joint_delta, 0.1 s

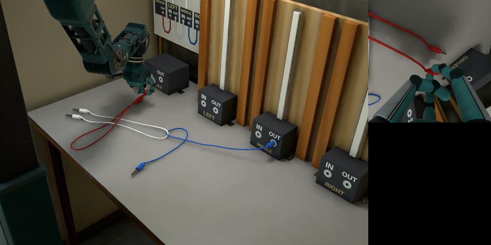R joints -34 24 66 4 -105 14, 474 254 881, 39 15 -91, 85 31 42, 22, tips 0 30 107, 12 7 154, -12 7 154. Torso joints 814. Base. Camera -310 -824 1638, 56 61 -56, 74 -67 1

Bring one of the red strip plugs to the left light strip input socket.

R500500504500496501485t500500500i486491491m516491491 B500500500
